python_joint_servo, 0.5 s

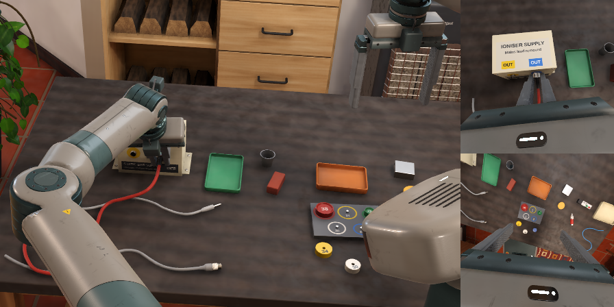R joints 120 24 -106 67 -64 98 -139, 699 -173 312, 0 0 -100, 0 -100 0, 128. L joints 90 30 -96 65 81 -56 29, 883 243 60, 49 -15 -86, -17 -98 7, 17. Torso joints 597. Camera -367 334 1015, 79 -16 -60, -16 -99 5
right.servo_j([2.094, 0.418, -1.845, 1.164, -1.109, 1.707, -2.427])
right.gripper.move(0.128)
left.servo_j([1.578, 0.531, -1.667, 1.128, 1.417, -0.984, 0.509])
left.gripper.move(0.017)
torso.move(0.597)

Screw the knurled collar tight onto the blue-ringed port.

right.servo_j([2.099, 0.415, -1.847, 1.158, -1.106, 1.710, -2.430])
left.servo_j([1.676, 0.310, -1.986, 1.192, 0.976, -1.255, 0.753])
left.gripper.move(0.008)
torso.move(0.596)
